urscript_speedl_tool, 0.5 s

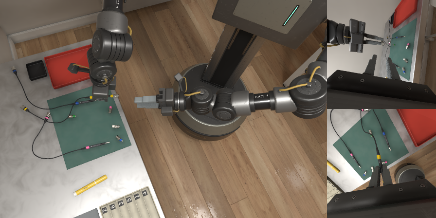R -141 849 402, -13 99 -1, -2 0 100, 9. L -9 833 374, -98 21 3, 21 98 -1, 28. Camera 996, 8 92 39, 100 -9 0

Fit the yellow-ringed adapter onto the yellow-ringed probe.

speedl(in_tool([0.110, 0.191, 0.022, 0.11, 0.20, -0.43]), a=5) # right
rq_move(255) # right
speedl(in_tool([0.000, -0.017, -0.074, 0.00, 0.01, 0.00]), a=5) # left
rq_move(190) # left
